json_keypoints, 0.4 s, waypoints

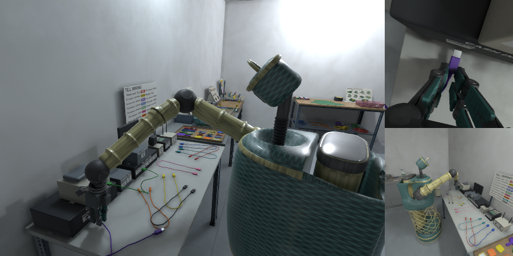R 603 395 849, 13 4 -99, 34 -94 0, 14. Base. Camera -106 699 1474, 58 -76 -31, -79 -61 2
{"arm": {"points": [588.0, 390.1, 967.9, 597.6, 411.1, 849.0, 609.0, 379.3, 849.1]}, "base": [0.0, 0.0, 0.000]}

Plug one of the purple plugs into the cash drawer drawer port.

{"arm": {"points": [591.0, 392.6, 968.3, 603.0, 407.2, 849.4, 609.7, 388.4, 849.4]}}
